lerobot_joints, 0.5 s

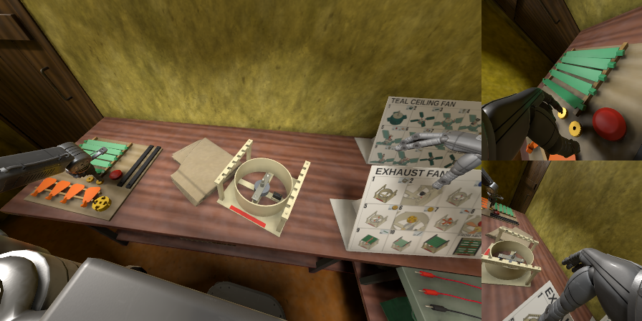R joints -6 90 18 115 120 -53 -21, 450 -298 1133, 11 28 -95, 71 65 27, 81, tips 13 -10 103, 18 89 104, 3 90 105, -11 90 102, -24 88 86. L joints 90 88 -124 76 53 -48 92, 375 695 859, 0 0 -100, -23 -97 0, 37, tips 13 -5 105, 13 -71 105, 5 -36 63, -8 -34 55, -18 -33 50. Torso joints 748. Base. Head 14 49. Camera 128 20 1416, 64 16 -75, 24 -97 0
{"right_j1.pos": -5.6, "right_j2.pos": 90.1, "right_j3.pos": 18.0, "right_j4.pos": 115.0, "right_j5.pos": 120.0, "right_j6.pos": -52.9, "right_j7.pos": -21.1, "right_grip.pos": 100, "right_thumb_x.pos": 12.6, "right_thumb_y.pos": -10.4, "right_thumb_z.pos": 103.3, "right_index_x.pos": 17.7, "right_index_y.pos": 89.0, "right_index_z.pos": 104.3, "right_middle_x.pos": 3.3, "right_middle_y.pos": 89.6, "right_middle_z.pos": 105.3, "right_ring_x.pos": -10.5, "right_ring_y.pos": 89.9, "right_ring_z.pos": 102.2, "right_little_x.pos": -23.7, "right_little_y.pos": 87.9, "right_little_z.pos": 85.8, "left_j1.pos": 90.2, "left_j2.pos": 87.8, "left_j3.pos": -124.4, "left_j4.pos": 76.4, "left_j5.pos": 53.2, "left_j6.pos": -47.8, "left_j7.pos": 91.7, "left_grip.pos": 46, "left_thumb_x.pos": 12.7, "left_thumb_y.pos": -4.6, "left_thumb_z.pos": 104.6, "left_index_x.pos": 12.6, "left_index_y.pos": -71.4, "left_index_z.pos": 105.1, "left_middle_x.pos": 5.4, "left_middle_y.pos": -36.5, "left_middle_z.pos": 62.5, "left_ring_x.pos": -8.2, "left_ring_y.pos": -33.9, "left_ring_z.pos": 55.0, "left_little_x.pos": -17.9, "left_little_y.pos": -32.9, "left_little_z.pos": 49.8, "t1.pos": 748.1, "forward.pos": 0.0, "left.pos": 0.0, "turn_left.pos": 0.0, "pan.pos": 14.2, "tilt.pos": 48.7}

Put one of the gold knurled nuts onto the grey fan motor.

{"right_j1.pos": -5.6, "right_j2.pos": 90.1, "right_j3.pos": 18.0, "right_j4.pos": 115.0, "right_j5.pos": 120.0, "right_j6.pos": -52.9, "right_j7.pos": -21.1, "right_grip.pos": 100, "right_thumb_x.pos": 12.5, "right_thumb_y.pos": -10.3, "right_thumb_z.pos": 103.3, "right_index_x.pos": 17.8, "right_index_y.pos": 89.0, "right_index_z.pos": 104.3, "right_middle_x.pos": 3.3, "right_middle_y.pos": 89.6, "right_middle_z.pos": 105.3, "right_ring_x.pos": -10.6, "right_ring_y.pos": 89.9, "right_ring_z.pos": 102.2, "right_little_x.pos": -23.7, "right_little_y.pos": 87.8, "right_little_z.pos": 85.8, "left_j1.pos": 89.0, "left_j2.pos": 86.8, "left_j3.pos": -125.0, "left_j4.pos": 75.6, "left_j5.pos": 53.2, "left_j6.pos": -46.6, "left_j7.pos": 93.1, "left_grip.pos": 29, "left_thumb_x.pos": 12.6, "left_thumb_y.pos": -13.7, "left_thumb_z.pos": 104.6, "left_index_x.pos": 12.6, "left_index_y.pos": -64.1, "left_index_z.pos": 105.2, "left_middle_x.pos": 5.5, "left_middle_y.pos": -36.3, "left_middle_z.pos": 62.6, "left_ring_x.pos": -8.3, "left_ring_y.pos": -34.0, "left_ring_z.pos": 55.1, "left_little_x.pos": -17.5, "left_little_y.pos": -32.9, "left_little_z.pos": 49.0, "t1.pos": 748.1, "forward.pos": 0.0, "left.pos": 0.0, "turn_left.pos": 0.0, "pan.pos": 14.2, "tilt.pos": 48.7}
